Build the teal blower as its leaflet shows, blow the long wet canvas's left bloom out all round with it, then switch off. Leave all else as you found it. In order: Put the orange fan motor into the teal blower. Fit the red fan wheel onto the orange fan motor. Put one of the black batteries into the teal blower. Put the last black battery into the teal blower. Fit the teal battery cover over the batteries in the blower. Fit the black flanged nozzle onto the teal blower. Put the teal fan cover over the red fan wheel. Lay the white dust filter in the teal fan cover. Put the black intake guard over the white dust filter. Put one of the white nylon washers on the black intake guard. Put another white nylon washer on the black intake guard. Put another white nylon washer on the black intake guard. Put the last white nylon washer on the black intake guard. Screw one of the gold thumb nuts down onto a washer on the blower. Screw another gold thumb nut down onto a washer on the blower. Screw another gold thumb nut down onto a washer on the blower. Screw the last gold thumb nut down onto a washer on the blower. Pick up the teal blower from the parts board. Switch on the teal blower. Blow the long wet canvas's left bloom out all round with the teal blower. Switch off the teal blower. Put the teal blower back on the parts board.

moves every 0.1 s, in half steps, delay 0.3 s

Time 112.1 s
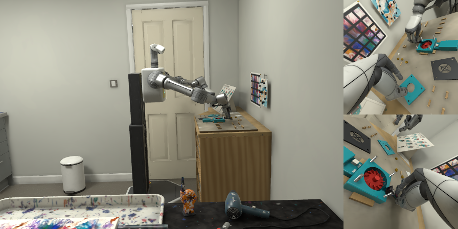C511 R616625864531595507523485596002t517542634i529561635m507559634r489547560e545565766 L586604934500600500419500559012t515470634i516429635m507453580r489456572e512558999

R531492498t498490504i498501501m501506504r500497511e521472518
R525494498t498493504i499496500m501505506
Ri500495500
Rt500508497i498493497m500499500r500500501
Rt502520491i497488495m500493495r500500497
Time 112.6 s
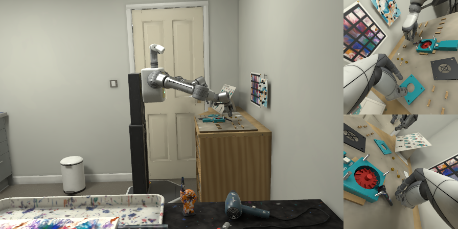C511 R621622864531595508523485596000t519550632i526560636m506552631r489544566e548560768 L586604934500600500419500559012t515470634i516429635m507453580r489456572e512558999

R496498501494498508500t501515493i498492496m500497497
R497498503486496522500t499499499i499501499m500506501r500499500
R496496506480496528500t497484501i500510500m501516502r500500503
R492496509479496530500t497480502i501512500m500517503
R492496507479496532500i500510501
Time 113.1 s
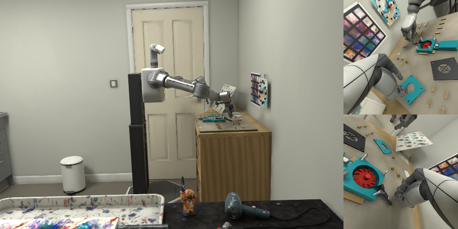C511 R621622864527596505522489597000t519551632i526558636m507553633r489544568e550557769 L586604934500600500419500559012t515470634i516429635m507453580r489456572e512558999

R492496507481496530500t499492501
R494496506481496530500i499501500m500501500
R494496506479496530500t500501500i500499499
R494498506479496530500t500501500
R494500506479494530500
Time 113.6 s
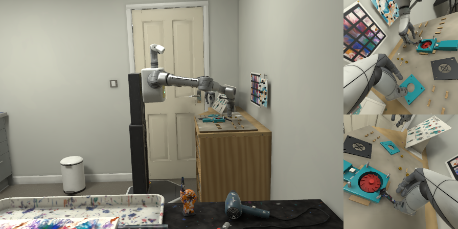C511 R619623865499599487518513597023t515531634i526571636m507570636r489544571e559546783 L586604934500600500419500559012t515470634i516429635m507453580r489456572e513558999

R494500506481494530500
R494500506481496530500
R494500506480496528500
R496500506481496524500
R492500503485496518500
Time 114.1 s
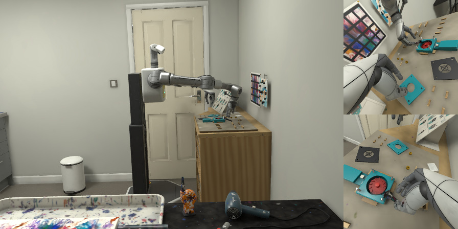C511 R617622867471590468506535594022t515532634i526569635m507570636r489544571e564546806 L586604934500600500419500559012t515470634i516429635m507453580r489456572e513558999

R489500499
hold
hold
hold
hold
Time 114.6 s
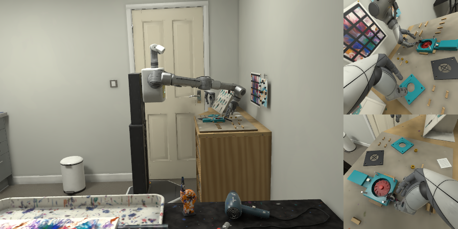C511 R616622868458580457497546589022t515532634i526570635m507570636r489544571e563550834 L586604934500600500419500559012t515470634i516429635m507453580r489456572e513558999

R491508499
R490518497
R489518493
R489514491
R487512487
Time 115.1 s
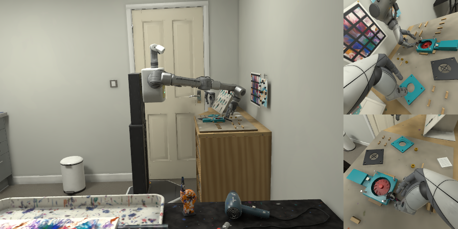C511 R616624868458580457497546589022t515532634i526570635m507570636r489544571e563550835 L586604934500600500419500559012t515470634i516429635m507453580r489456572e513558999

R486510490
R487504492
hold
R492496496
hold
